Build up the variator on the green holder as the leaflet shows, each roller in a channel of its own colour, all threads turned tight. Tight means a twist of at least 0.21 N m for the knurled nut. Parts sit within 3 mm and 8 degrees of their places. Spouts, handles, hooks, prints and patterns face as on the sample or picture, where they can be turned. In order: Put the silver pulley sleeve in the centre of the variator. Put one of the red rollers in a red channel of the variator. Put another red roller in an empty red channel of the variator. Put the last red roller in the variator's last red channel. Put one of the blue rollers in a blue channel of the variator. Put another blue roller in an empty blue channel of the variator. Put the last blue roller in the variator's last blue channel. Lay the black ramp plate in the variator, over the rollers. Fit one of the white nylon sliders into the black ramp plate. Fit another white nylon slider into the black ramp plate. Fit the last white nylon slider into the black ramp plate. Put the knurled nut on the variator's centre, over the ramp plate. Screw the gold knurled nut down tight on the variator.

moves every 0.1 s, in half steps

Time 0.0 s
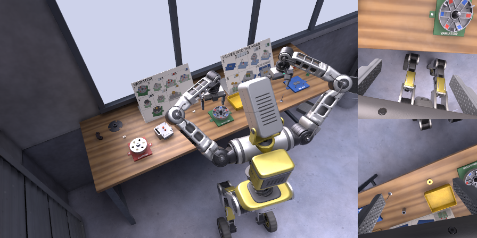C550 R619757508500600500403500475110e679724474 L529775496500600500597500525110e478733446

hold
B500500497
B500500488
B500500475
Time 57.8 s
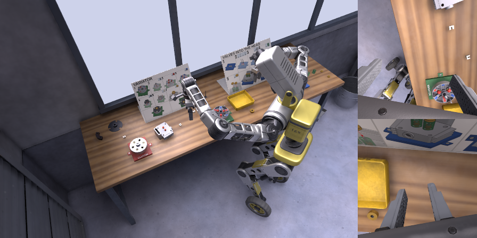C550 R619815591500600500575500566034e685774602 L497775489500600500499500600110e530740428

R607500571500504500500
R608500570502504499500
R607500571e589500439
R606500574500502500500e572504442
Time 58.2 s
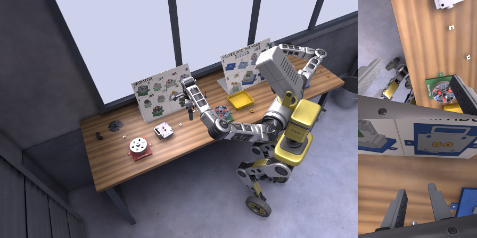C550 R642815606500600500576500565034e708773589 L497776489500600500499500600110e530740428

R604500575500502500500e558506446
R602500576e545502454
R600502580501502497500e530500465
R595500583501504497500e516500481
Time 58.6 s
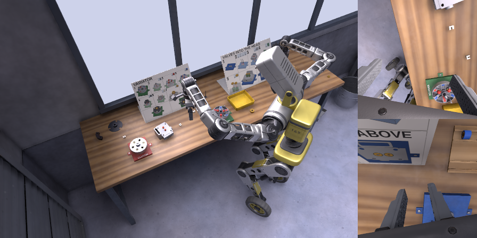C550 R664816623500600499578500563034e718774579 L497775489500600500499500600110e530740428

R577500591502512499500
R554500600502522499500
R530506606502530499500
R510514604502532499500
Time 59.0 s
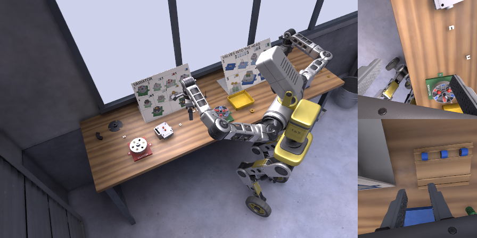C550 R675816644500600500587501549034e715774583 L497775489500600500499500600110e530740428

R501530579502526499500
R497546549502516499500
R496558524502508499500
R495562508
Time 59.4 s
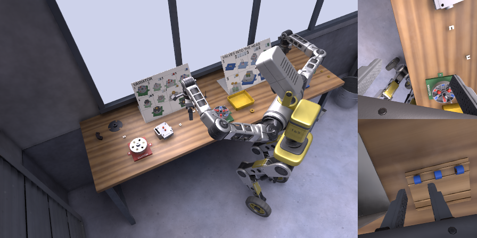C550 R675827653500600500592500539034e708774589 L497775489500600500499500600110e530740428

R497550499
R499532498
R498514501
hold
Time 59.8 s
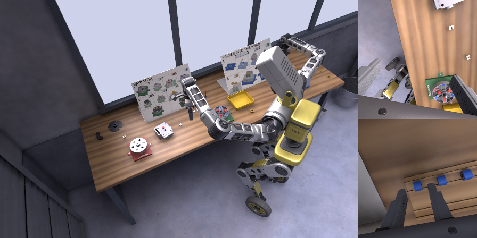C550 R675832653500600500592500539034e708774589 L497775489500600500499500600110e530740428

hold
hold
R500510500
R500520500500498500500
R500526500
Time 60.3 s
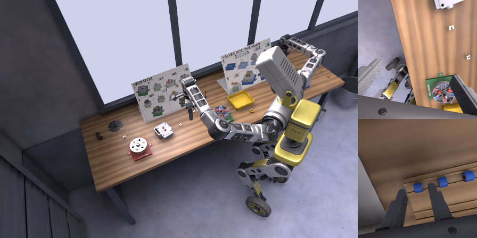C550 R675835653500600500592500540034e708774589 L497775489500600500499500600110e530740428

R498526501
R500522500
R500516500
R500508500
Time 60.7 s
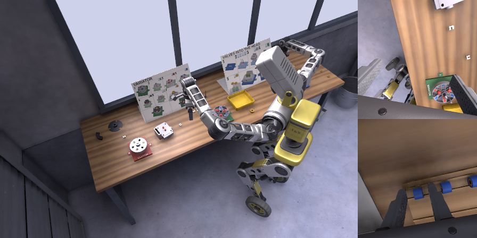C550 R675839653500600500592500540034e708774590 L497775489500600500499500600110e530740428

hold
hold
R500500500500500500466
hold
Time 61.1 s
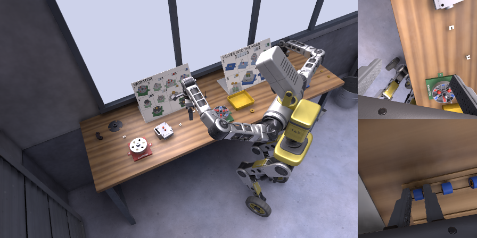C550 R675840653500600500592500540021e708774590 L497775489500600500499500600110e530740428

hold
hold
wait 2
R500486500
R500470500
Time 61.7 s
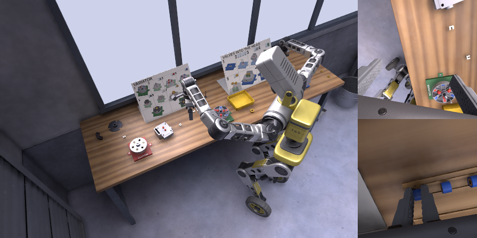C550 R675838653500600500592500540013e708774590 L497775489500600500499500600110e530740428

R500444500
R500424500
R501416495
R502420480e509502495
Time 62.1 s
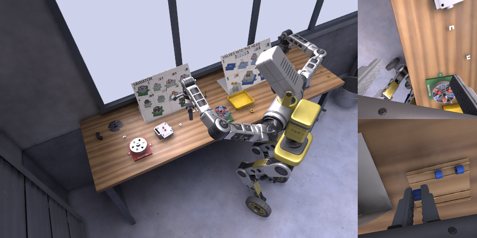C550 R675822652500600500592500540013e709773589 L497775489500600500499500600110e530740428

R505442450500502500500e530502477
R503468421500504500500e549502454
R482488405498508501500e546502453
R455500403497514499500e530504468
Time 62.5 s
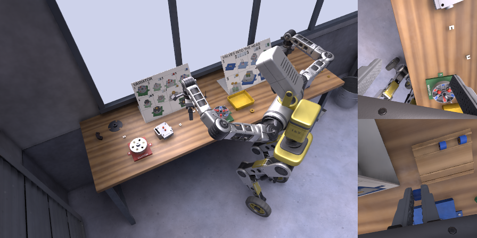C550 R673815636500600501593500536013e717774581 L497775489500600500499500600110e530740428

R427502411497518499500
R411502419498520501500
R401502422498520501500
R399502423498520501500
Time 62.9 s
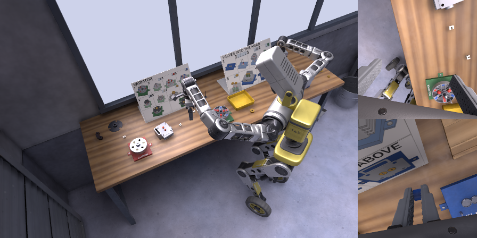C550 R654815618500600501598499522013e716774582 L497775489500600500499500600110e530740428

R398502422498518501500
R401502422498516501500
R401502422498514501500
R402500424498512501500
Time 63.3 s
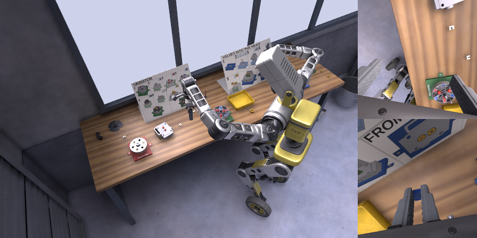C550 R632815602500600500599500511013e705774592 L497775489500600500499500600110e530740428

R402500424498510501500
R400502425500510500500e396498552 Le500500500
R400500425500510500500
R401498427500510500500
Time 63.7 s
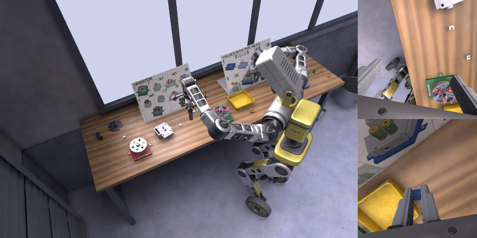C550 R613815588501600501600499504013e682774603 L497775489500600500499500600110e530740428

R400500428498510501500
R400502428499510503500
R400502428499510503500
R400500428500508500500e372488487
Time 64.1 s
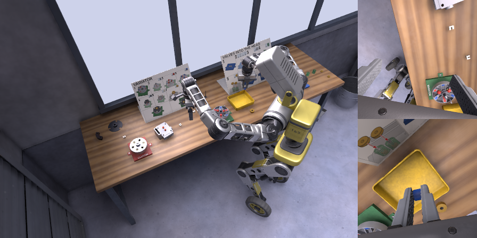C550 R589816570500600500600500496013e654774606 L497775489500600500499500600110e530740428

R398500429500508500500
R398498429501506502500
R400500428499504503500
R401500427499504503500
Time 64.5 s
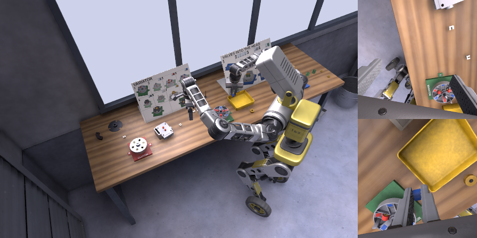C550 R567816555500600500600500492013e627771599 L497775489500600500499500600110e530740428

R405502429
R410504433500502500500
R428514448
R448526464
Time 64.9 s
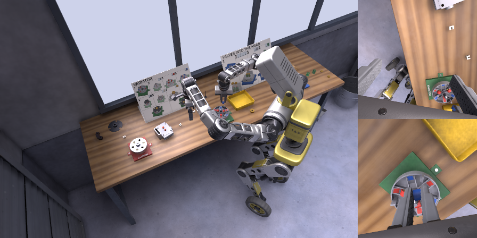C550 R550818542501600500600499490013e608771585 L497775489500600500499500600110e530740428

R472538482499500503500
R490544495
R498536501
R501522502
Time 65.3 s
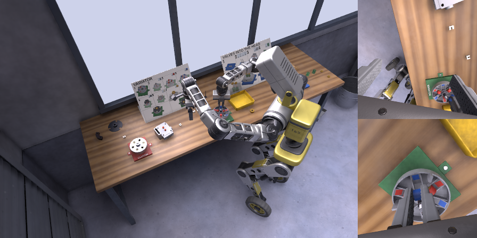C550 R547826541500600500600500490013e606775583 L497775489500600500499500600110e530740428

R500510500
R500504500
hold
hold
R500508500
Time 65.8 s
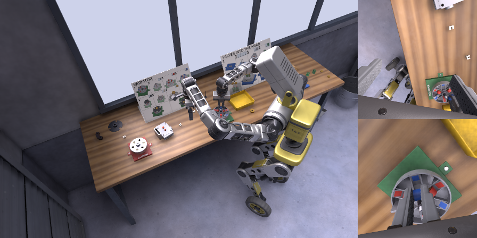C550 R547827541500600500600500490013e606776583 L497775489500600500499500600110e530740428

R501516502
R501522502
R500522500
R499516498
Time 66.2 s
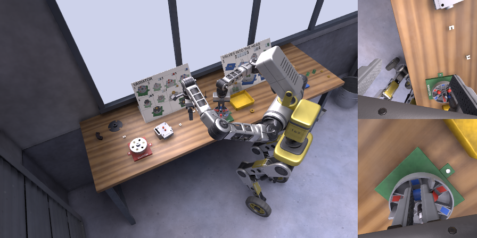C550 R548831541500600500600500490013e606778583 L497775489500600500499500600110e530740428

R499508498
R500504500
hold
hold
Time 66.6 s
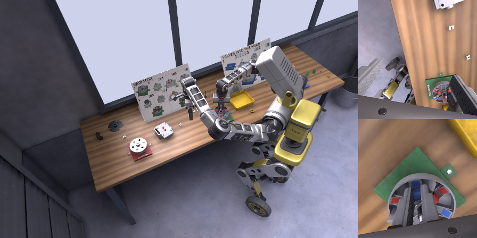C550 R547832541500600500600500490013e606779583 L497775489500600500499500600110e530740428

hold
R500500500500500500510
R500498500500500500505
R503490501
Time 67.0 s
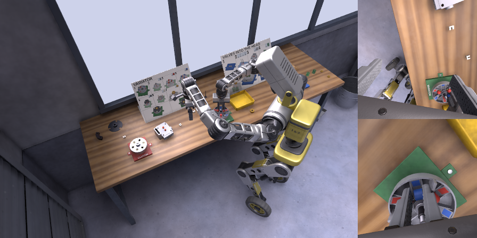C550 R547832541500600500600500490018e606778583 L497775489500600500499500600110e530740428

R503476501
R500456500
R501440502
R512438509
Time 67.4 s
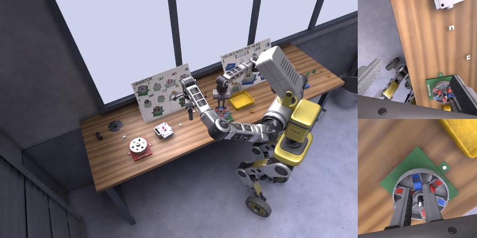C550 R548822541500600500600500490018e606774583 L497775489500600500499500600110e530740428

R530448522500498500508
R557468543500492500500
R580484561500490500509
R593494572500490500500
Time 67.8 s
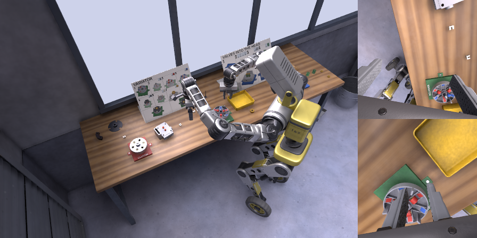C550 R561815551499600500600501496031e616771592 L497775489500600500499500600110e530740428

R600500575499490498503
R602502576499492498500
R602502576499494498500
R603500573501494497500
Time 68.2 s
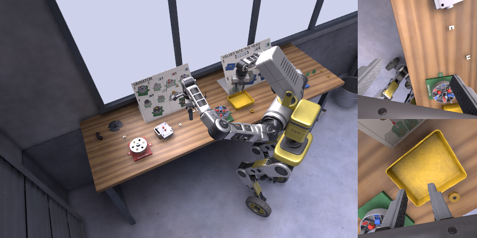C550 R583815567499600500600501501034e641773604 L497775489500600500499500600110e530740428

R603500573
R602502576500496500500
R602502576
R601500574499496498500
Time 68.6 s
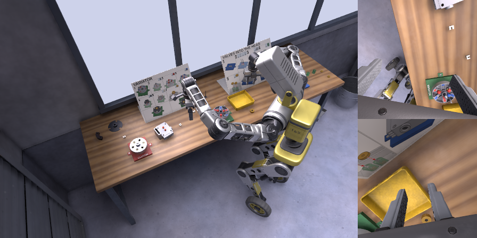C550 R606815583499600500600501504034e670774606 L497775489500600500499500600110e530740428

R601500574501496497500
R601500577502494499500
R601500577502494499500
R599500578499494498500
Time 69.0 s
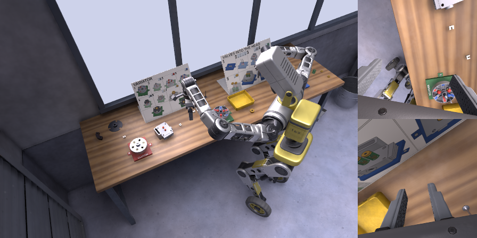C550 R625815597499600500600501508034e696774597 L497775489500600500499500600110e530740428

R599500578499492498500
R599500578500492500500
R597500579502492499500e557502451 Le500500500
R596500580502492499500e541506463
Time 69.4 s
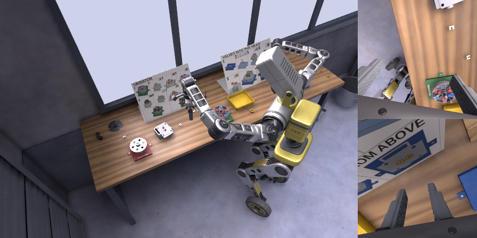C550 R646815614500600499599500513034e712774586 L497775489500600500499500600110e530740428

R595500583502490499500
R593500584500488500500
R589500589502484499500
R584500592502482499500
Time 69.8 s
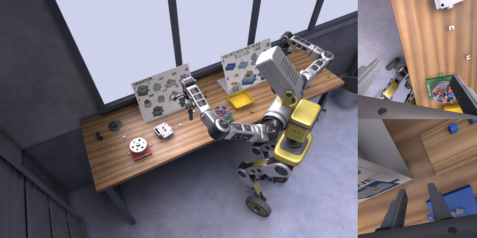C550 R669815634500600500597500523034e716773581 L497775489500600500499500600110e530740428

R581502594502480499500
R572508587502478499500
R560516576502480499500
R542530557502486499500
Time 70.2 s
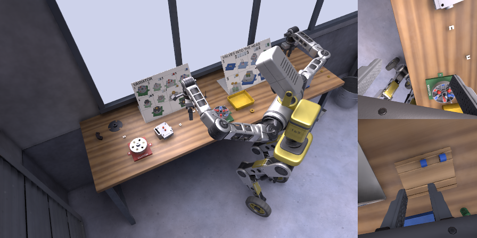C550 R684818651500600500593501536034e713773585 L497775489500600500499500600110e530740428

R525546537502492499500
R509558518
R501560506e499508503
R498548501
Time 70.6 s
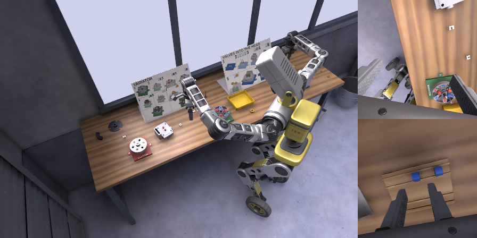C550 R687830655500600500592500539034e711774587 L497776489500600500499500600110e530740428

R498530501
hold
R500504500
hold
hold
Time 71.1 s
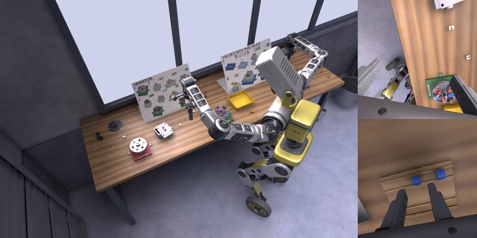C550 R687833655500600500592500539034e711774587 L497775489500600500499500600110e530740428

R500510500500498500500
R498518501
R498526501500498500500
R500528500500498500500
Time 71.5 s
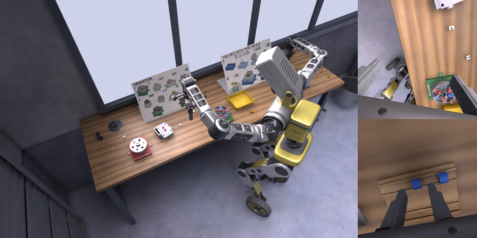C550 R687837655500600500592500540034e710774587 L497775489500600500499500600110e530740428

R500522500
R500514500
R500508500
hold
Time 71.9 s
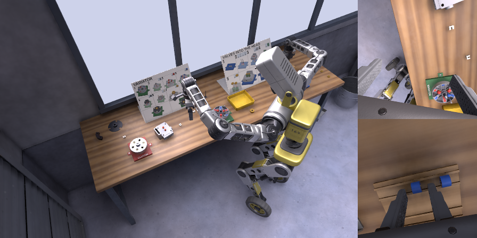C550 R687840655500600500592500540034e710774587 L497775489500600500499500600110e530740428

hold
R500500500500500500466
hold
hold
hold
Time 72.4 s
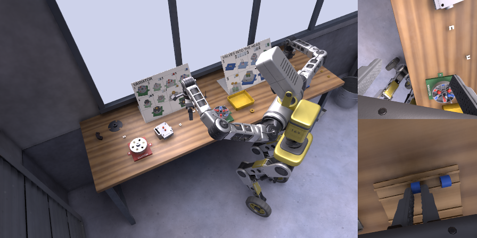C550 R687840655500600500592500540013e710774587 L497775489500600500499500600110e530740428

hold
hold
R500486500
R500468500
R500442500
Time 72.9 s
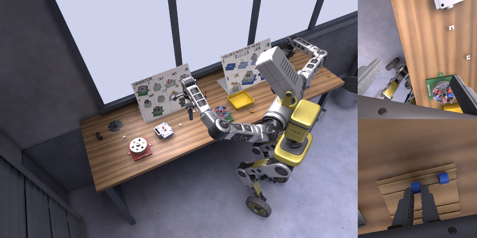C550 R687836655500600500592500540013e710774587 L497775489500600500499500600110e530740428

R499422498
R494416490
R484424477
R466446453e518502484
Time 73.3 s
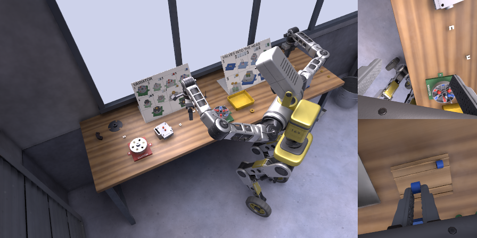C550 R684818651500600501592500540013e712773586 L497775489500600500499500600110e530740428

R449470428e528504473
R438486409498498501500e529504471
R430498400e526504473
R422502400498498501500e516504483
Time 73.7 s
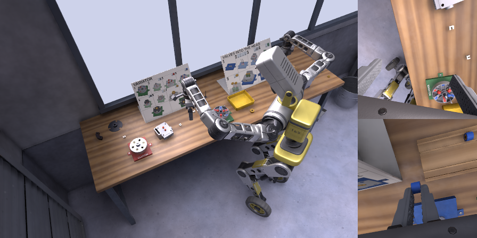C550 R670815632500600501591499541013e717774580 L497775489500600500499500600110e530740428

R416502401498498501500e504502495
R411502404
R409502408498498501500
R406502412498496501500
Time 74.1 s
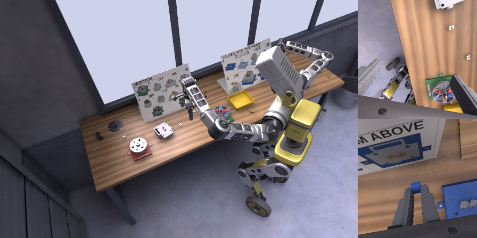C550 R654815615500600501591499542013e716774581 L497775489500600500499500600110e530740428

R403502414497494499500
R402502412497492499500
R402502412498488501500
R405502413498484501500
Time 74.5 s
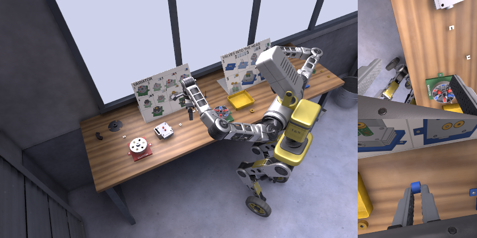C550 R631815594501600501587499549013e704774593 L497775489500600500499500600110e530740428

R405502413498482501500
R405500413498482501500e382498553 Le502500499
R406500415498480501500e371490541
R404500416498480501500e362492531
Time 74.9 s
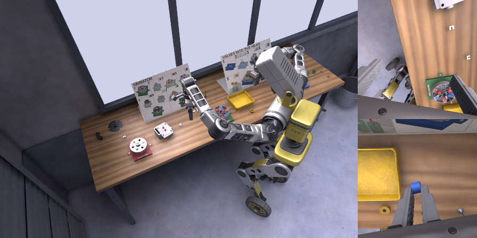C550 R610816576501600500579499561013e678773604 L497775489500600500499500600110e530740428

R404500416498482501500
R404500416498482501500
R404500416501482502500
R402500417501482502500
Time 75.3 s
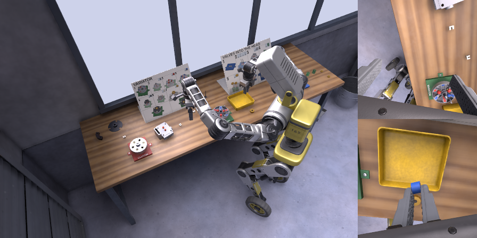C550 R589815558501600501570499571013e646772605 L497775489500600500499500600110e530740428

R402500417498484501500
R403500418498486501500
R403500418499486503500
R403502421499488503500
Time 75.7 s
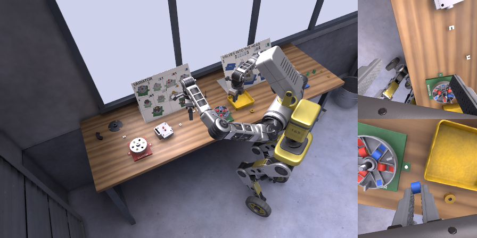C550 R568815540500600500562500578013e619772594 L497775489500600500499500600110e530740428

R408506425500490500500
R426514440501492502500
R446526458499494503500
R470538478
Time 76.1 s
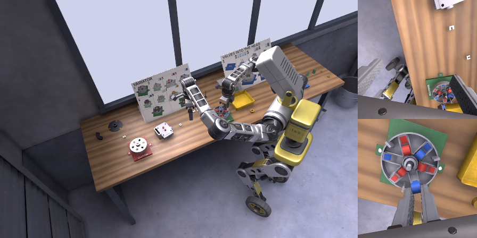C550 R554820528500600500558500581013e604772581 L497775489500600500499500600110e530740428

R489544493
R497536499
R500524500
R500510500
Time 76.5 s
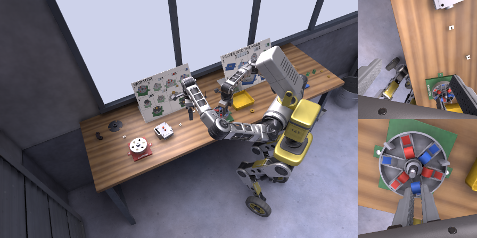C550 R553826528500600500558500581013e603776580 L497775489500600500499500600110e530740428

hold
hold
R501508502
R499518503
R499522503
